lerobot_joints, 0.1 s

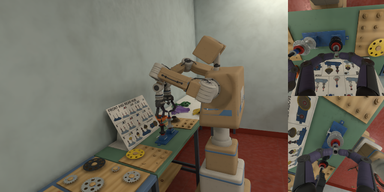R joints 116 -4 -116 82 -66 29 -28, 402 -58 989, 0 0 -100, -91 -42 0, 12, tips 0 -16 130, 0 13 130. L joints 116 -1 -116 84 -66 27 84, 405 73 985, 0 0 -100, 3 100 0, 11, tips 0 15 130, 0 -13 130. Torso joints 519. Base. Camera -199 1174 1426, 54 -81 -20, -84 -53 -11
{"right_j1.pos": 116.3, "right_j2.pos": -4.1, "right_j3.pos": -115.7, "right_j4.pos": 82.2, "right_j5.pos": -65.9, "right_j6.pos": 28.6, "right_j7.pos": -27.9, "right_grip.pos": 10, "right_thumb_x.pos": 0.0, "right_thumb_y.pos": -16.1, "right_thumb_z.pos": 129.8, "right_index_x.pos": 0.0, "right_index_y.pos": 12.5, "right_index_z.pos": 129.6, "left_j1.pos": 115.7, "left_j2.pos": -1.4, "left_j3.pos": -115.5, "left_j4.pos": 84.3, "left_j5.pos": -66.2, "left_j6.pos": 26.7, "left_j7.pos": 84.0, "left_grip.pos": 9, "left_thumb_x.pos": 0.0, "left_thumb_y.pos": 15.3, "left_thumb_z.pos": 129.8, "left_index_x.pos": 0.0, "left_index_y.pos": -12.7, "left_index_z.pos": 130.3, "t1.pos": 519.3, "forward.pos": 0.0, "left.pos": 0.0, "turn_left.pos": 0.0}

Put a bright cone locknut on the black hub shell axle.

{"right_j1.pos": 116.3, "right_j2.pos": -4.1, "right_j3.pos": -115.7, "right_j4.pos": 82.2, "right_j5.pos": -65.9, "right_j6.pos": 28.6, "right_j7.pos": -27.9, "right_grip.pos": 0, "right_thumb_x.pos": 0.0, "right_thumb_y.pos": -10.5, "right_thumb_z.pos": 126.8, "right_index_x.pos": 0.0, "right_index_y.pos": 2.9, "right_index_z.pos": 124.1, "left_j1.pos": 114.0, "left_j2.pos": -1.6, "left_j3.pos": -115.9, "left_j4.pos": 84.5, "left_j5.pos": -65.5, "left_j6.pos": 25.0, "left_j7.pos": 84.3, "left_grip.pos": 0, "left_thumb_x.pos": 0.0, "left_thumb_y.pos": 9.3, "left_thumb_z.pos": 126.5, "left_index_x.pos": 0.0, "left_index_y.pos": -3.3, "left_index_z.pos": 125.4, "t1.pos": 519.3, "forward.pos": 0.0, "left.pos": 0.0, "turn_left.pos": 0.0}
